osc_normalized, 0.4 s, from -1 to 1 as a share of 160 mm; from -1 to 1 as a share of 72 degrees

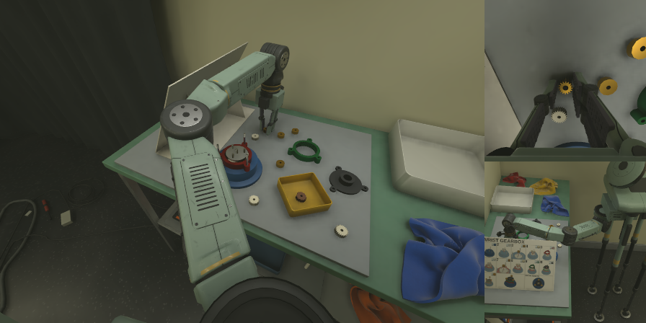R 843 126 34, 0 0 -100, -31 -95 0, 24. Base. Head 18 45. Camera 233 25 459, 67 22 -71, 31 -95 0

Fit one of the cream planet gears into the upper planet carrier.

[0.000, 0.000, 0.000, 0.000, 0.000, 0.000, 0.80, 0.000, 0.000, 0.000, 0.000, 0.000]
